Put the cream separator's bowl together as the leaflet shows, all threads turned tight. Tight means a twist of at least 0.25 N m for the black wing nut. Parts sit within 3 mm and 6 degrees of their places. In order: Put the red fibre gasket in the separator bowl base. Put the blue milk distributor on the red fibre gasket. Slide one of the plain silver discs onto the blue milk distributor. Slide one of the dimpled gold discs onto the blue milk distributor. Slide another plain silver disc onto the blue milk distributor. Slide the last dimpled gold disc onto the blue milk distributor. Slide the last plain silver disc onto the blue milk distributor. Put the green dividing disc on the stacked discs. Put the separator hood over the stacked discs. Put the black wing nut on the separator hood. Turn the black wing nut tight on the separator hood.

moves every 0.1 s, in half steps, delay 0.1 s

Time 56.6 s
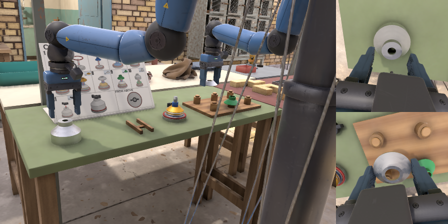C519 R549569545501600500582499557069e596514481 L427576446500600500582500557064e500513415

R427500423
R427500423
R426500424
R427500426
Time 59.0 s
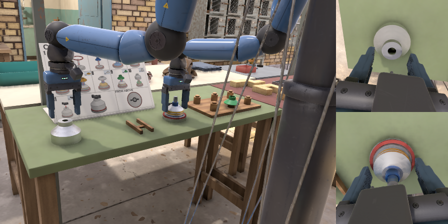C519 R512586507500600500582500557084e585512478 L427576446500600500582500557064e500513415

hold
R501470499
R504440501500500500468
R516426509
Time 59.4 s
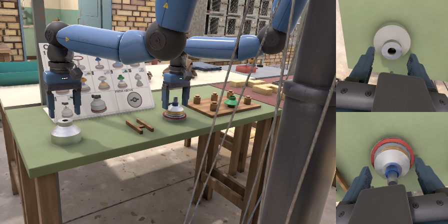C519 R513582507500600500582500557084e586512477 L427576446500600500582500557064e500513415

R532426519
R556454534
R576488544
R586504548
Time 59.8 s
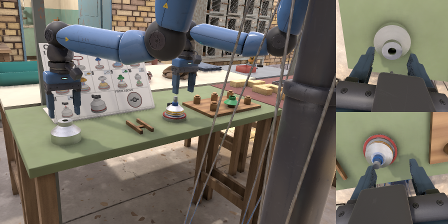C519 R522570512500600500582500557057e592514476 L427576446500600500582500557064e500513415

R588506550
R586506551
R585506550
R585506550
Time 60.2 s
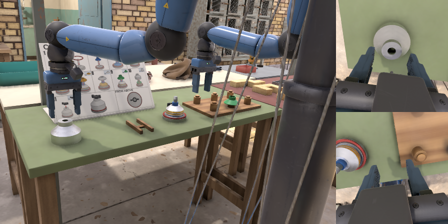C519 R541571524500600500582500557052e601515473 L427576446500600500582500557064e500513415

R586506551
R586506551
R586508548
R585508550
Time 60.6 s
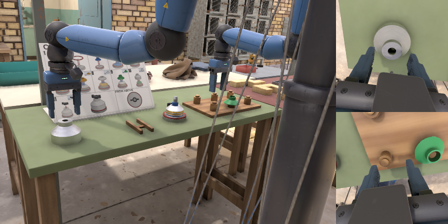C519 R560572535500600500582500557052e605515469 L427576446500600500582500557064e500513415

R582508550
R565512539
R543514527
R522510515
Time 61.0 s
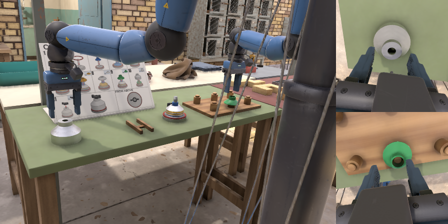C519 R576575544500600500582500557052e605515469 L427576446500600500582500557064e500513415

hold
hold
R500500497500500500500
R501502499
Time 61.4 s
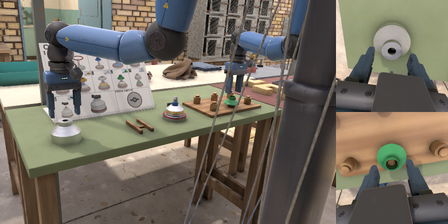C519 R577575545500600500582500557052e605515470 L427576446500600500582500557064e500513415

R500518500
R500534500
R500534497
R501524499
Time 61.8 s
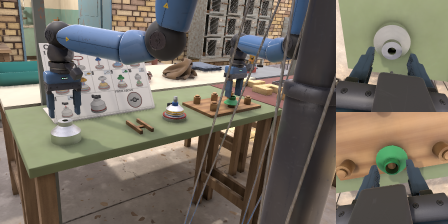C519 R578581545500600500582500557052e605515470 L427576446500600500582500557064e500513415

R500512500
hold
hold
R501498499500500500470
hold
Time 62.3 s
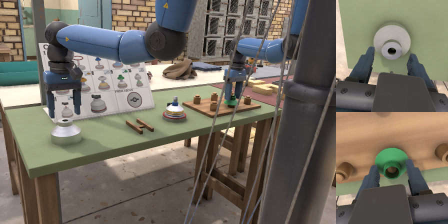C519 R577583545500600500582500557052e605515471 L427576446500600500582500557064e500513415

R500500500
hold
hold
hold
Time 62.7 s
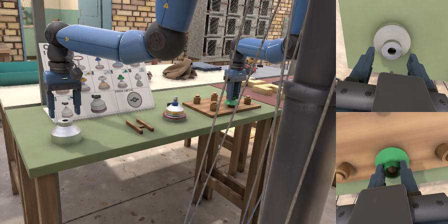C519 R578583545500600500582500557030e605515470 L427576446500600500582500557064e500513415

R500494500
R499470499500500500492
R493442496
R480426486
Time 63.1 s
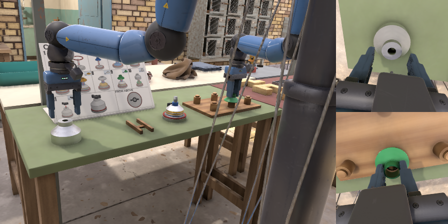C519 R577578545500600500582500557030e605515470 L427576446500600500582500557064e500513415

R463424478
R441444466
R424468456
R416488452
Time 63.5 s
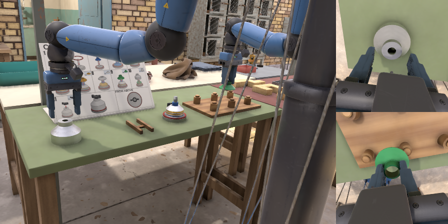C519 R567564539500600500582499557030e605515469 L427576446500600500582500557064e500513415

R415498453
R414500452
R414500449
R415502450
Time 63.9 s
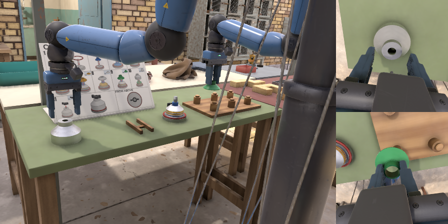C519 R548563528501600500582499557030e604515471 L427576446500600500582500557064e500513415

R414500452
R414500449
R412500450
R414502452
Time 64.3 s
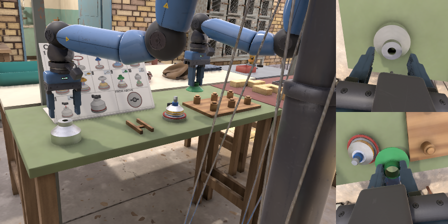C519 R529563516500600500582499557030e598514474 L427576446500600500582500557064e500513415

R418504453
R440512465
R463518478
R484514491
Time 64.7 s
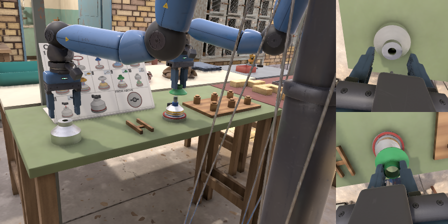C519 R514565507501600500582499557030e588513477 L427576446500600500582500557064e500513415

hold
hold
hold
R500522500 L499518501
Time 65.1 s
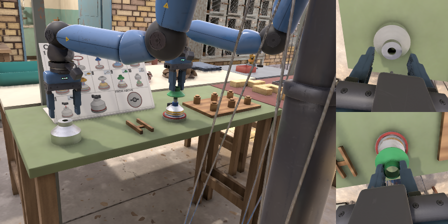C519 R513566507500600500582500557030e587513477 L427576446500600500582500557064e500513415

R499546499 L499534501
R499552499 L500532500
R500546500 L500522500
R500534500 L500510500
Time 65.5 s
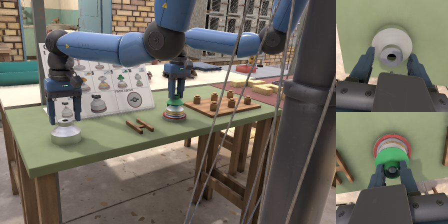C519 R512576507500600500582500557030e586513477 L427582446500600500582500557064e500513415

R500522500
R500510500
hold
hold
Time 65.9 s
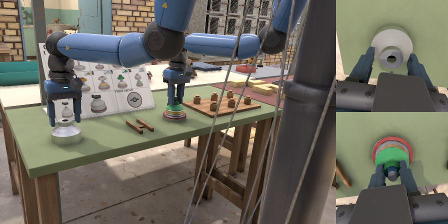C519 R512580507500600500582500557030e586513477 L427582446500600500582500557064e500513416

R501500499500500500522 L500500500500498500467
hold
hold
hold
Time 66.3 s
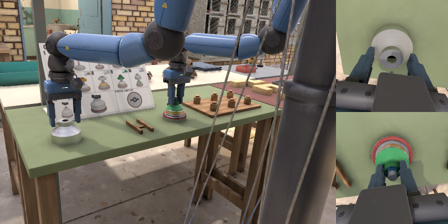C519 R513580507500600500582500557030e586513477 L427583446500600500582500558057e500513416

hold
hold
hold
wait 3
R500472503 L500468500
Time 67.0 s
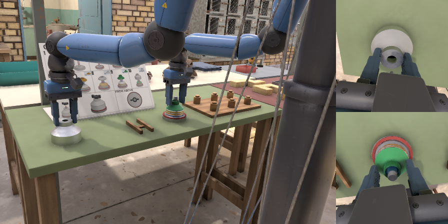C519 R513580507500600500582500557052e586513477 L427583446500600500582500558042e500513416

R502446513500500500522 L501436501
R507452539 L506414503
R512470566 L514404508
R515490583500498500500 L533414523
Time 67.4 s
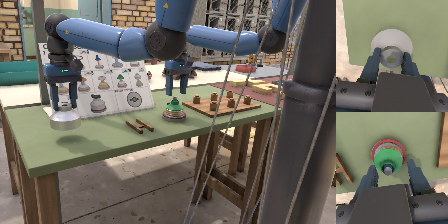C519 R513571513500600500582500557064e586512478 L428568447500600500582500557042e501513415

R514506590 L552432538
R514512593 L568460550
R514512593 L579484556
R515514589 L585496558
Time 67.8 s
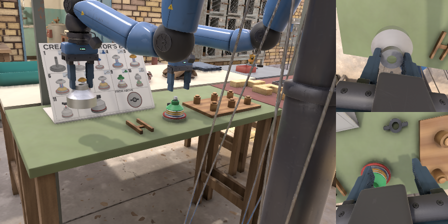C519 R516573533500600499582500558074e582510485 L440555456500600500582501557042e505514415

R515514583503498500500 L585498558
R512516563 L585500558
R507516542500500500500 L585500558
R503510520 L584500557
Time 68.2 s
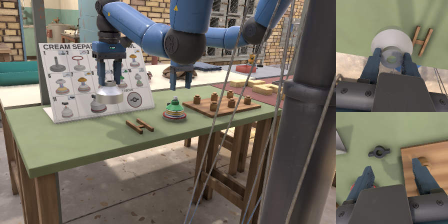C519 R519576549500600500581500558074e577507495 L459555469500600499582501557042e512515413

R500502506 L584500560
L584500560
L585498558
L585498558
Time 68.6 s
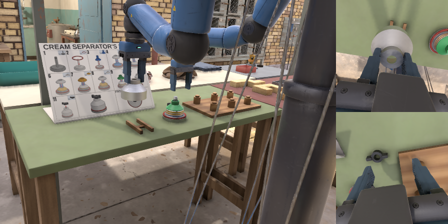C519 R519577551500600500581500558074e576506497 L477555482500600499582501557042e514515413

L585500561
L585500561
L585500561
L584500560
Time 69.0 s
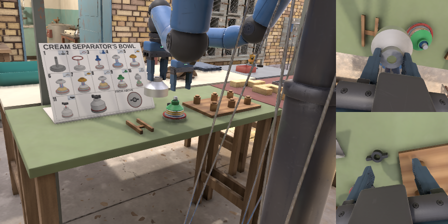C519 R519577551500600500581500558074e576506497 L496555495500600499582501557042e513514419

L579502556
L561510543
L539518529
L517514514
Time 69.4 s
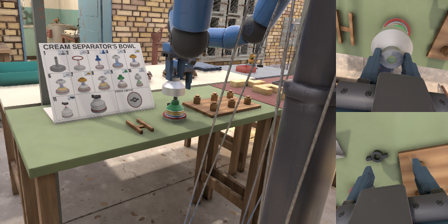C519 R519577551500600500581500558074e576506497 L511557506500600499582501557042e515513427

hold
hold
hold
L503526500
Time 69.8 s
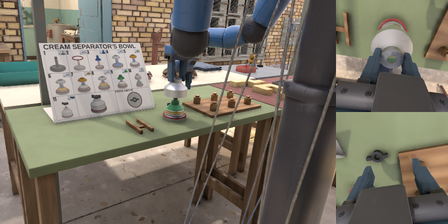C519 R519577551500600500581500558074e576506497 L512558507500600500582500558042e515513428

L503554500
L501564499
L500560500
L500546500
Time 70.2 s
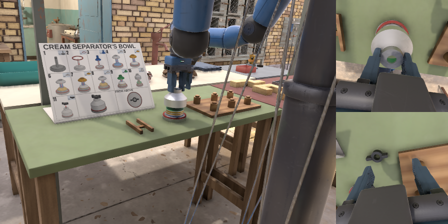C519 R519577551500600500581500558074e576506497 L513570507500600499582500557042e515513427

L501532499
L501524499
L501520499501500499522
L500510500
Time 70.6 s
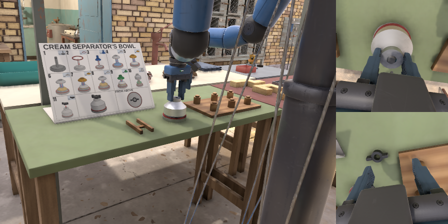C519 R519577551500600500581500558074e576506497 L513577507500600500582500557042e515513427

hold
L500500500
hold
hold
hold
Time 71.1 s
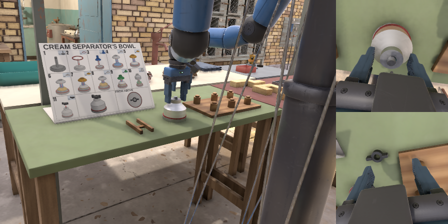C519 R519577551500600500581500558074e576506497 L513578507501600500582499558064e515513427

hold
L498470496
R499498499 L494444492500498497530
R484498488 L494458486500484486500
R468502478 L495484482498466470500
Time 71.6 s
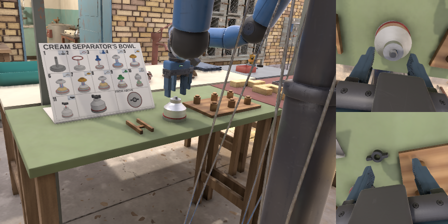C519 R519577551500600500581500558074e576506497 L512571506503600501580497559064e515513426

R462518476 L495496482499456460500
R464532477 L497500483500454459500
R478534485 L495506482499454458500
R494528495 L492506482499454458500
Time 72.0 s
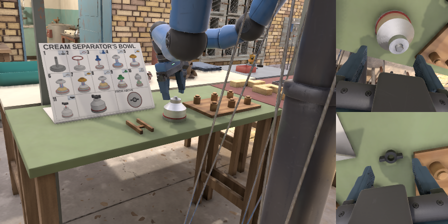C519 R511582545500600500581500558074e572504497 L511570502531595506553477582094e513514422

R501514501 L492506482500454459500
R501504501 L492506482500454459500
R501500499 L491506483500454459500
L488504483500454459500
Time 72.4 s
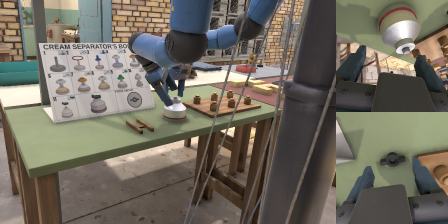C519 R511585545500600500581500558074e571503497 L509571498556580522511467594094e513515415

L488504483499454458500
L488504486499454458500
L490504490500456459500
L490504493500454459500
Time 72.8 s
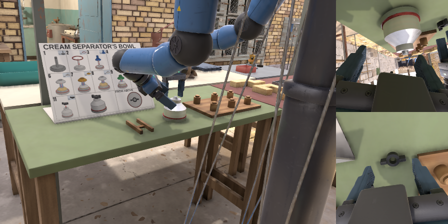C519 R511585545500600500581500558074e571504497 L506572495567559544467471590094e515515410

L493506496499454458500
L494510500500454459500
L500536508499458463500
L506560520499466469500
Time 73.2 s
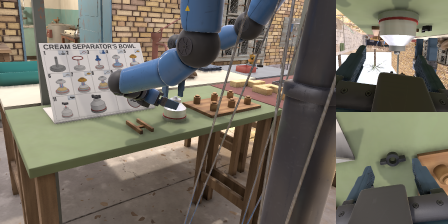C519 R511585545500600500581500558074e571504497 L505575494563538568431488571094e519515406

L512556525499476477500
L513542524500484486500
L508524515500490494500
hold
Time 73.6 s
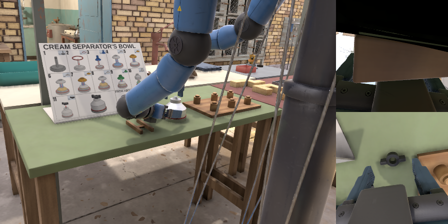C519 R511585545500600500581500558074e571504497 L507586499556529578419500558094e514515410

hold
hold
hold
L500500500
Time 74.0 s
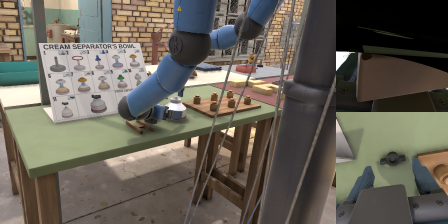C519 R511585545500600500581500558074e571504497 L507586499555529578418500557094e514515410

R501510501 L504500507
R501530501 L513500518
R500538503 L522500526
R500532503 L523500528
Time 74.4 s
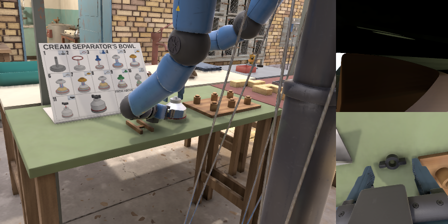C519 R511589545500600500581500558074e570503498 L509587502555529578418500557094e514515411

R500524503 L522500526
R501520499 L518500525
R500512500500500500470 L512500517500500500483
L504498507
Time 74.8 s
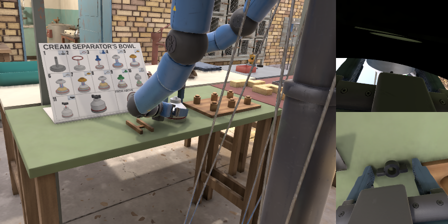C519 R511595546500600500581500558074e567501500 L514587508555529578418500557094e513515413

hold
hold
L501500499
hold
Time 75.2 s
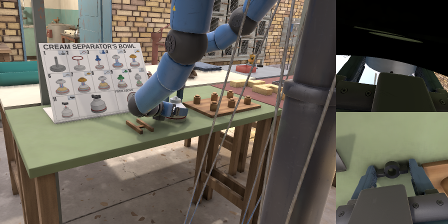C519 R511595546500600500581500558056e566500501 L514587509555529578418500557089e513515414

hold
hold
R500482500500488500500
R500454500500470500500 L500504500
R501428496500454500500
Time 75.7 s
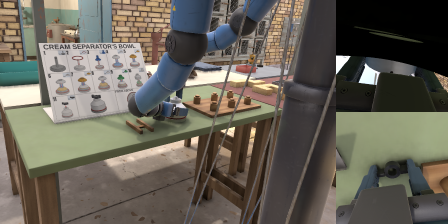C519 R511593546500600500579500561055e567501500 L514587509555529578418500557089e513515414

R501410490500440500500 L500506500
R499410477500428500500
R500426462500418500500
R500448445499408499500
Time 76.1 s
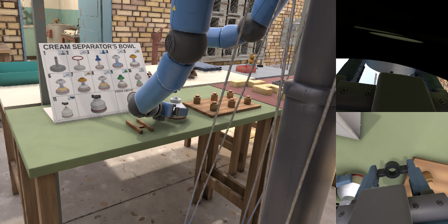C519 R511575543499600500545500589055e574506494 L514587509555528578418500558089e512515414

R499472431499400499500
R502488419500398500500
R503496409500398500500
R501500408499396499500
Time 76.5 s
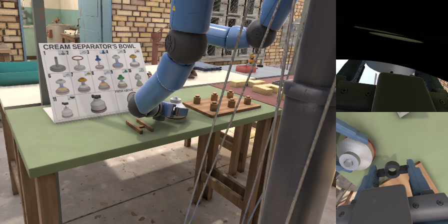C519 R512567528499600500472500596055e580510486 L514587509555528578418500558089e512515414

R502502419499398499500
R501508438500422500500
R500518456500460500500
R499518475499486499500
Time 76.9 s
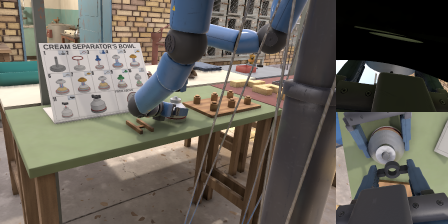C519 R513568510500600501416500554055e586512478 L514587509555528578418500558089e512515414

hold
R500502500499500501500
hold
hold
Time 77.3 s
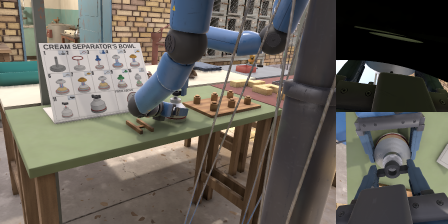C519 R513570507500600500412500548055e587513477 L514587509555528578418500558089e512515414

R499504501
R499510501
R499512501
R499512501500508500500
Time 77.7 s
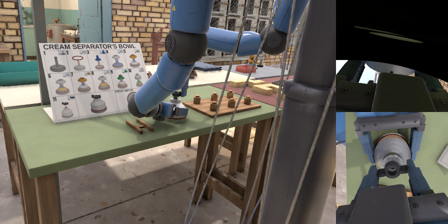C519 R513572507500600500412500548055e587513477 L514587509555528578418500558089e512515414

R499508501500544500500
R500506500500584500500
R500502500500600500500
R500502500500604500500
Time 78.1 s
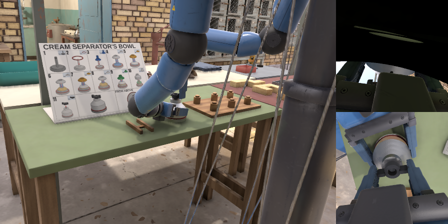C519 R512573507500600500433500574055e587513477 L514587509555528578418500558089e512515414

R500502500500604500500
R501502501500604500500
R500502500500602500500
R500502500500602500500
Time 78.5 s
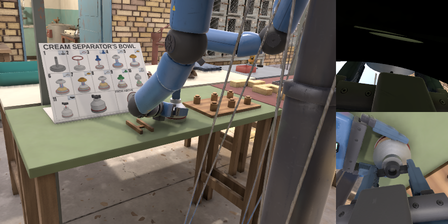C519 R512573507500600500507500600055e586513477 L514587509555528578418500558089e512515414

R500502500500604500500
R500502500500604500500
R501502499500602500500
R501502499500602500500
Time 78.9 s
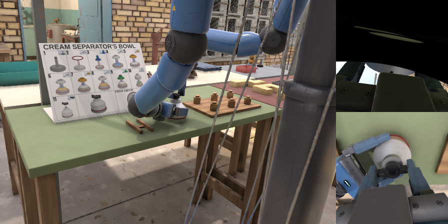C519 R512573507500600500576500565055e586513477 L514587509555528578418500558089e512515414

R501502499500604500500
R501502499500604500500
R501502499500602500500
R500502500500602500500
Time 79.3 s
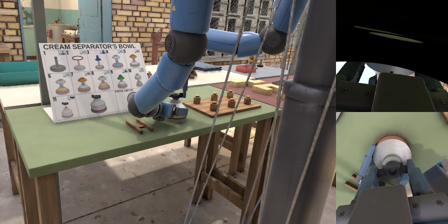C519 R513573507500600500600500491055e587513477 L514587509555528578418500558089e512515414

R500502500500604500500
R500502500500604500500
R500502500500602500500
R500502500500602500500
